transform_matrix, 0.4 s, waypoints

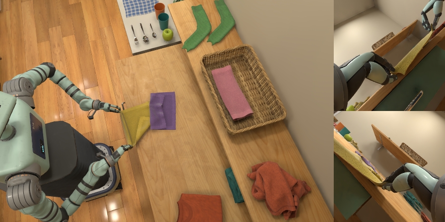R 449 -86 835, 68 25 -69, 66 23 72, 0, tips 13 32 105, 18 41 105, 7 45 107. L 429 159 808, 74 -37 -56, -50 25 -83, 10, tips 13 -27 104, 19 -49 106, 3 -50 106. Base. Camera 599 -460 2130, 8 37 -93, 96 -29 -4
right matrix: -0.335 0.656 0.676 0.449 0.942 0.228 0.245 -0.086 0.007 0.719 -0.695 0.835; gripper: 0.000; thumb: 0.013 0.032 0.105; index: 0.018 0.041 0.105; middle: 0.007 0.045 0.107
left matrix: -0.446 -0.500 0.743 0.429 -0.895 0.251 -0.368 0.159 -0.002 -0.829 -0.559 0.808; gripper: 0.010; thumb: 0.013 -0.027 0.104; index: 0.019 -0.049 0.106; middle: 0.003 -0.050 0.106
base: 0.000 0.000 0.000

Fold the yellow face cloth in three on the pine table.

right matrix: -0.337 0.655 0.676 0.449 0.942 0.232 0.244 -0.087 0.003 0.719 -0.695 0.835; thumb: 0.016 0.061 0.092; index: 0.015 0.023 0.096; middle: 0.004 0.033 0.100
left matrix: -0.442 -0.501 0.744 0.431 -0.897 0.248 -0.366 0.157 -0.001 -0.829 -0.559 0.811; gripper: 0.000; thumb: 0.013 -0.034 0.104; index: 0.017 -0.040 0.105; middle: 0.003 -0.042 0.105
